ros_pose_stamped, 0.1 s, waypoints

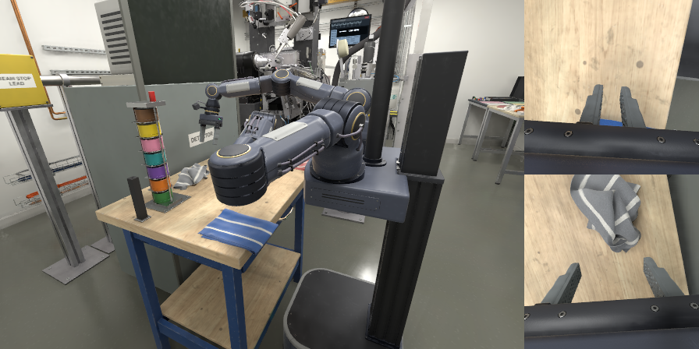R 682 -22 982, 7 28 -96, 98 -17 2, 80. L 326 182 912, 26 -19 -95, -97 0 -26, 22. Base. Camera -50 855 1247, 43 -83 -37, -89 -45 -3
right_pose: {position: {x: 0.6816, y: -0.0223, z: 0.9816}, orientation: {x: -0.758, y: -0.637, z: -0.115, w: 0.085}}
right_gripper: {position: 0.0799}
left_pose: {position: {x: 0.3262, y: 0.1822, z: 0.9118}, orientation: {x: -0.690, y: 0.706, z: -0.160, w: 0.025}}
left_gripper: {position: 0.0215}
base: {forward: 0.0000, left: 0.0000, turn_left: 0.000}

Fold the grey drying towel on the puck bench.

right_pose: {position: {x: 0.6825, y: -0.0161, z: 0.9624}, orientation: {x: -0.758, y: -0.636, z: -0.115, w: 0.085}}
right_gripper: {position: 0.0669}
left_pose: {position: {x: 0.3257, y: 0.1823, z: 0.9120}, orientation: {x: -0.690, y: 0.706, z: -0.159, w: 0.024}}
base: {forward: 0.0001, left: 0.0001, turn_left: 0.000}
